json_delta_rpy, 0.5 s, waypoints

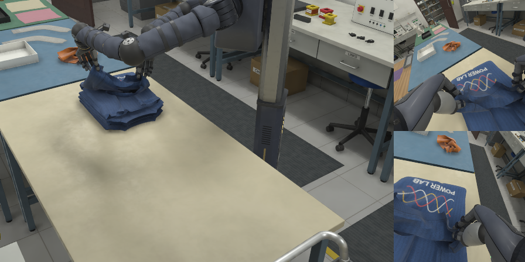R 480 61 951, 7 38 -92, 42 -85 -32, 0, tips 16 37 126, 23 51 126, 4 52 126, -12 47 122, -28 49 109. L 618 176 1022, -23 -12 -96, -71 70 8, 0, tips 14 -39 126, 17 -54 126, 5 -51 127, -13 -47 122, -28 -49 109. Base. Camera -311 1665 1783, 26 -80 -54, -95 -31 0

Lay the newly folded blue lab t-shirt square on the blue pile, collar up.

{"right": {"position": {"x": -8.2, "y": -4.0, "z": 16.8}, "rotation": {"roll": -3.5, "pitch": -5.5, "yaw": 11.0}, "thumb": {"thumb_x": 2.1, "thumb_y": 33.1, "thumb_z": -15.1}, "index": {"index_x": -3.9, "index_y": -17.6, "index_z": -8.2}, "middle": {"middle_x": 0.7, "middle_y": -9.0, "middle_z": -4.6}, "ring": {"ring_x": 0.0, "ring_y": 0.6, "ring_z": -0.1}, "little": {"little_x": 0.0, "little_y": 0.7, "little_z": 0.0}}, "left": {"position": {"x": -5.7, "y": 13.7, "z": -6.4}, "rotation": {"roll": -1.6, "pitch": -0.4, "yaw": -0.9}, "thumb": {"thumb_x": 4.4, "thumb_y": -33.5, "thumb_z": -15.5}, "index": {"index_x": 2.1, "index_y": 18.6, "index_z": -7.3}, "middle": {"middle_x": 0.3, "middle_y": 11.9, "middle_z": -6.3}, "ring": {"ring_x": 0.1, "ring_y": -0.7, "ring_z": -0.1}, "little": {"little_x": 0.1, "little_y": 0.0, "little_z": 0.0}}, "base": {"forward": -0.1, "left": 0.0, "turn_left": 0.0}}
